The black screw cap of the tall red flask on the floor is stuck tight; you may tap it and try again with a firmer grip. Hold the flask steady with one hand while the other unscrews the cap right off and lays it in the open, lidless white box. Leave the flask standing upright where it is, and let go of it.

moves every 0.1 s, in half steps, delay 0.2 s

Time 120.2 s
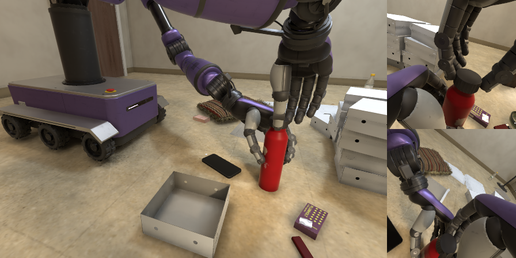C524 R569553391501600499550500587044t526544718i537618720m507611719r478608713l451612691e439465338 L569587391507567426400499490059t526463717i537379719m507376719r478385713l452380691e474511547

R496486499e512494508
R489472498
R468458489500502500500
R446460479500504500500
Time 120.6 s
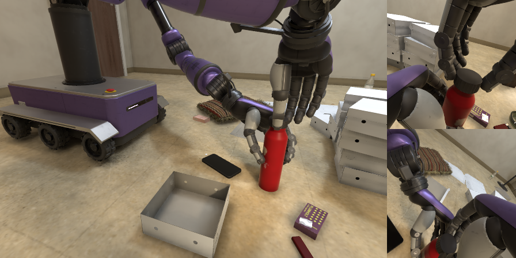C524 R568551390501600499550500587044t526544718i537618720m507611719r478608713l451612691e438463336 L569587391507567426401499490059t526463717i537379720m507376719r478385713l452380691e474511547

R428476469502516502500
R419494467505528503500
R417508465505534503500
R417514465505534503500e413510452
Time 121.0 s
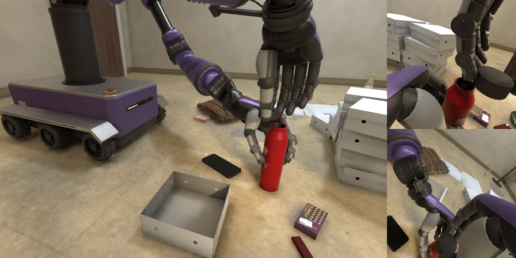C524 R554545385502600498561500579044t526544718i537618720m507611719r478608713l451612691e421463321 L569587391507567426400499490059t526462717i537379720m507376719r478385713l452380691e475510547

R419520467503532504500
R419524467503532504500
R420530469503532504500
R422532468503532504500
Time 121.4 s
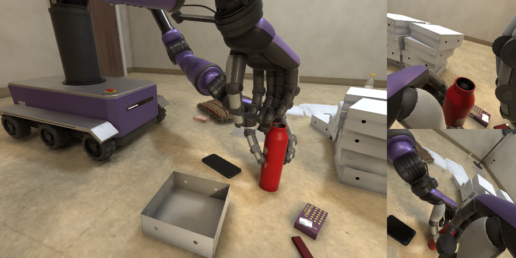C524 R536548377503600499580499559044t526544718i537618720m507611719r478608713l451612691e399464309 L569587391507567426400499490059t526462717i537379720m507376719r478385713l452380691e475510547

R424538470501532506500
R426542470501532506500
R428548471501532504500
R430552471499532504500
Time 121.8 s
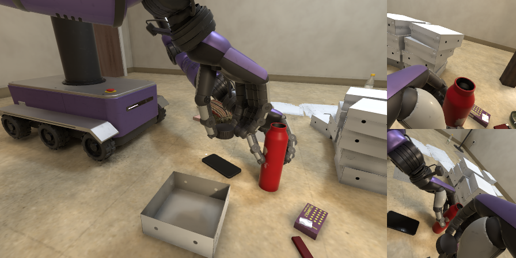C524 R520556370502600500593498536044t526544718i537618720m507611719r478608713l451612691e379466304 L569587391507567426400499490059t526463717i537379720m507376719r478385713l452380691e475510547

R435558474499532504500
R440562478499532504500
R446570481499532504500
R459572483498530502500t504522495e478546528
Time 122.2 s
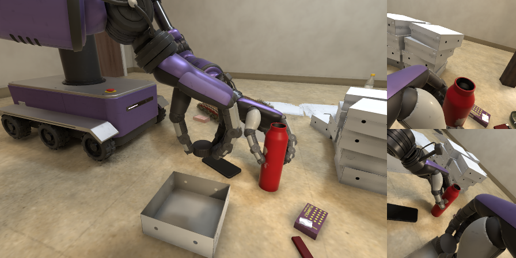C524 R506567364502600501599498510044t526544718i537617720m507611719r478608713l451612691e363471305 L569587391507567426400499490059t526463717i537379720m507376719r478385713l452380691e475510547

R470570491496524503500e493546530
R483558493496516503500
R491544497496508503500 Lt498460490m501516496r501501499
R496532499
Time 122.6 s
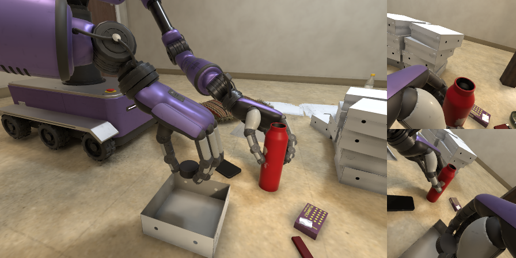C524 R499581362502600501600498490044t528544718i537617720m507611719r478608713l451612691e357479310 L569587391507567426401499490059t526463717i537379720m507376719r478385713l452380691e475511547

hold
R498504500 Lr500505499
hold
Rt501523494i499484496m501495498
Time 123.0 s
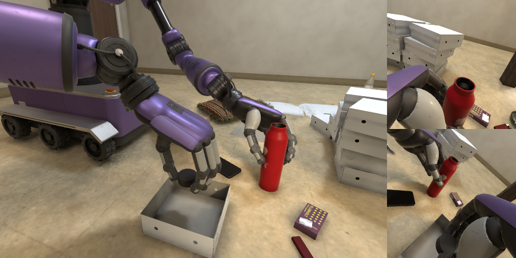C524 R499586361501600500599499490044t528544718i537617720m507611719r478608713l451612691e357481311 L569587391507567426400499490059t526462718i537379720m507376719r479385712l452380691e475511547

Lr500502499
hold
hold
R500500500 Lr501503499
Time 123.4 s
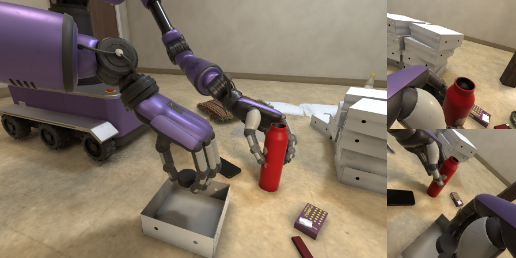C524 R499586361501600499599499490044t527544717i537618720m507611719r478608713l451612691e358481311 L569587391507567426400499490059t526462718i537379720m507376719r479385712l452380691e475511547

hold
hold
R500498500
hold
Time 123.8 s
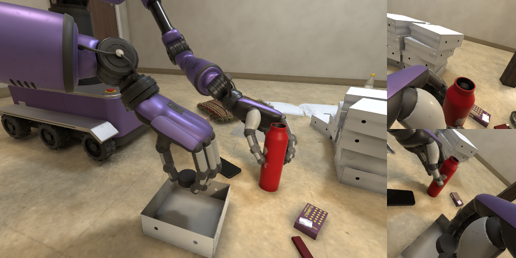C524 R499586361501600499599499490044t527544717i537618720m507611719r478608713l451612691e358481311 L569587391507567426400499490059t526463718i537379720m507376719r479385712l452380691e475511547

R500502502
R501512504500502500500
R501528504500504500500
R499544504500504500500
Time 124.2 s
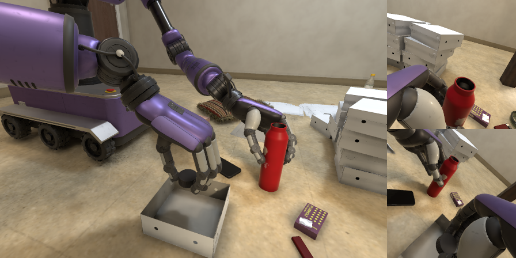C524 R499587362500600499599500489044t527544717i537618720m507611719r478608713l451612691e358482312 L569587391507567426400499490059t526463718i537379720m507376719r479385712l452380691e475511547

R498556502500504500500
R500564502
R500562500500502498500e511530529
R498552500e510526525
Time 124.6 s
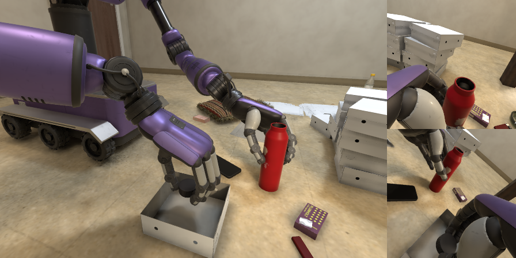C524 R499599362499600500599501487044t527544717i537618720m507611719r478608713l451612691e359488317 L569587391507567426400499490059t526463718i537379720m507376719r479385712l452380691e475511547

R500536498e508522521
R500528500e507520519
R500520500e507518517
R500514500e506514513
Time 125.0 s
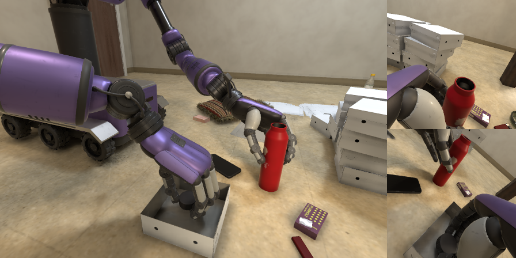C524 R499609362499600500599501486044t527544717i537618720m507611719r478608713l451612691e360492320 L569587391507567426400499490059t526463718i537379720m507376719r479385712l452380691e475511547

R500508498e508510511
R500504500e508508509
R500502500e507508507
Re509508507
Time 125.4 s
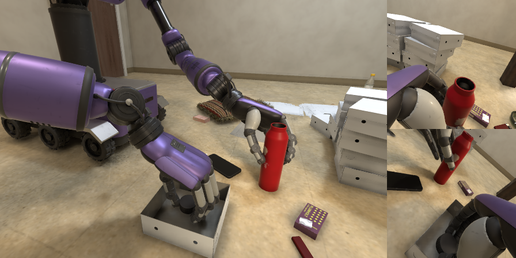C524 R499611362500600500599500486044t527544717i537618720m507611719r478608713l451612691e360493322 L569587391507567426400499490059t527463718i537379720m507376719r479385712l452380691e475510547

hold
hold
R498500500t501511498i500492498m500497499 L498504502t498480496i499513497m501508498r500501500
Rt500501500i500499500m500499500 Lt499500500i500501500m500501500r500501500e509492490
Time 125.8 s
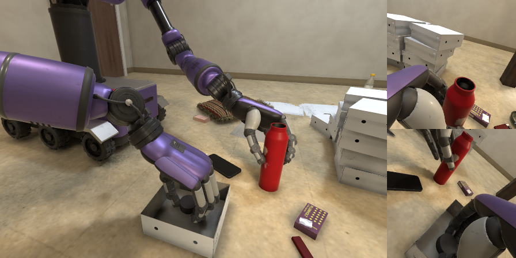C524 R499612362500600500599500486044t527544717i537618720m507611719r478608713l451612691e360493322 L569587391507567426400499490059t527463718i537379720m507376719r479385712l452380691e475511547

R498498500t500498500i500502500m500502500r500502500l500502500 L498502502t500501500i500498500m500499500r500498500l500498500
Rt500498500i500503500m500503500r500503500l500503500 Lt500502500i500497500m500497500r500497500l500497500e513490492
R500498500t500497500i500504500m500504500r500505500l500505500 L498498500t500503500i500497500m500496500r500495500l500495500
R500494500t500493500i500507500m500513500r500512500l500512500 L498496502t500507500i500491500m500492500r500488500l500488500
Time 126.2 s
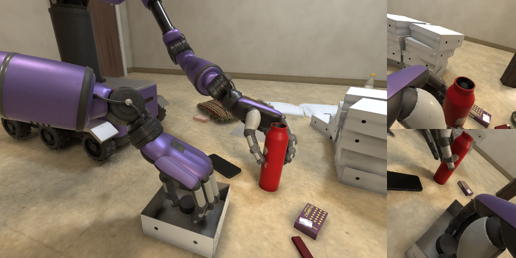C524 R499611362500600500599500486049t527541718i537620720m507613719r478610713l451613691e359493322 L569588391508567426401500490064t527465718i537376720m507374719r479384712l452379691e477510548

R500482500t500490500i499513500m500516500r500516500l500519500 L498494500t500513500i500481499m500485500r500477501l501482500
R500466500t500494500i499509499r500517500l500517500 L498492502t500519500i500476499m500479500r499474501l500475500
R496444501i500504499 L499488508t500520500i500478500m500479500r499473500l500478500
R492424503500500500500i500499500e500474478 L497482517m500487500
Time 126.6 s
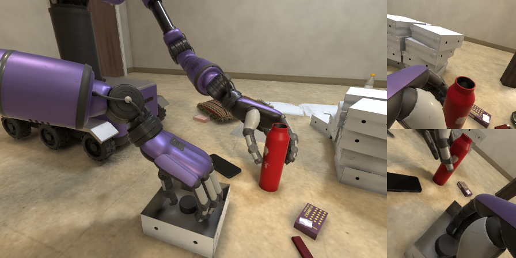C524 R499608362501600500599499486071t527533718i536631720m507629719r478626713l451632691e359492320 L569587391508567426401500490094t527478718i537358719m507358719r479361713l453358691e477510548

R489410506499502496500e492472475 L495468529
R485404507497504492500e478476479 L495454541l500496499
R473404511495508485500e456488491 L494448552
R468406513494512477500e438498504 L495442554e524496569
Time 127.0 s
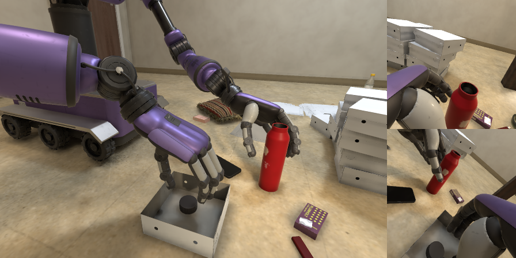C524 R497589362506600498598494484071t527533718i537631720m507630719r478631713l451635691e353485315 L569580398509567427401501488120t527492718i537345720m507345719r478345712l452344691e478511557

R460414515493514473500e431504513 L493442556e526492571
R456422517492514475500e436508519 L493442556
R456438517493512481500e449510521 L493444554e510498561
R460454517493510485500e461510521 L496446551e507496556
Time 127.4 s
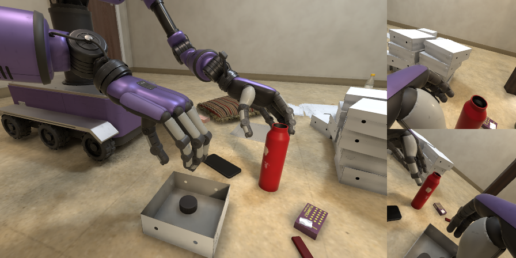C524 R491567365527596492592472474071t527533718i537630720m507630719r478631713l451635691e335484316 L567568411510567427401501488120t527492718i537345720m507345719r478344712l452341690e481511574

R472472513494506491500e476510516 L497452543e514492548
R481484507497504496500 L498460535e516490538
R490494504 L496474523e512490526
L498482514e509492515
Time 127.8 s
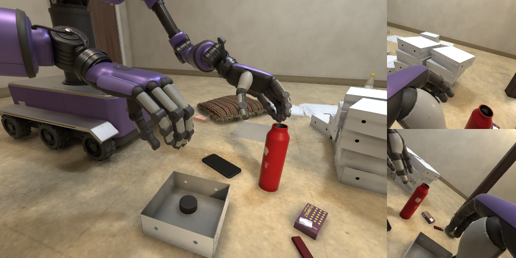C524 R485559367537592488587461470071t527533718i537630720m507630719r478631713l451635691e326485319 L566557421509567427401500489120t527492718i537345720m507345719r478344712l452341690e482511585

R500500500498500502500 L499490506e507494505
hold
hold
L500496500
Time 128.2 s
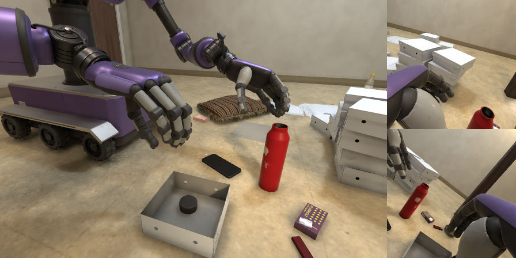C524 R484559367536592487587462470071t527533718i537630720m507630719r478631713l451635691e326485319 L566555423508567426401500490120t527492718i537345720m507345719r478344712l452341690e483510588

hold
hold
hold
hold
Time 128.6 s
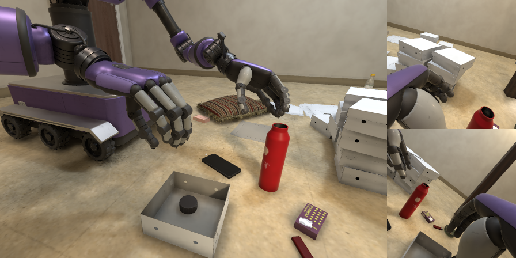C524 R484559367536593487588462470071t527533718i537630720m507630719r478631713l451635691e326485319 L566555423507567426400500490120t527492718i537345720m507345719r478344712l452341690e483510588

hold
hold
hold
hold
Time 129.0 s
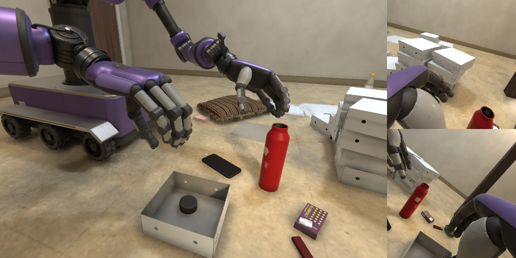C524 R484559367536593487588462470071t527533718i537630720m507630719r478631713l451635691e326485319 L566555423507567426400500490120t527492718i537345720m507345719r478344712l452341690e483510588

hold
hold
hold
hold
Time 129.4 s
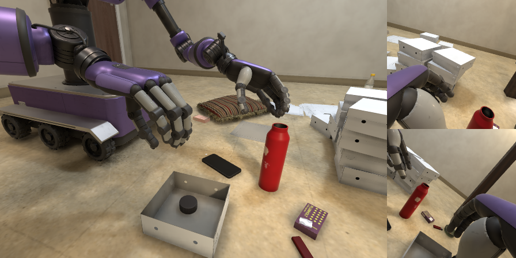C524 R484559367536593487588462470071t527533718i537630720m507630719r478631713l451635691e326485319 L566555423507567426400500490120t527492718i537345720m507345719r478344712l452341690e483510588

hold
hold
hold
hold
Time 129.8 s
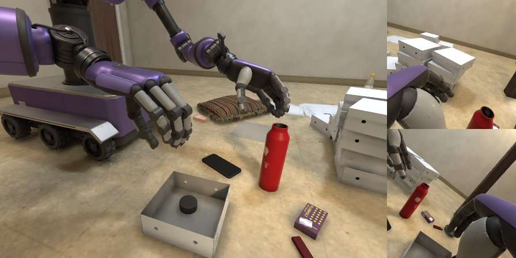C524 R484559367536593487588462470071t527533718i537630720m507630719r478631713l451635691e326485319 L566555423507567426400500490120t527492718i537345720m507345719r478344712l452341690e483510588

done
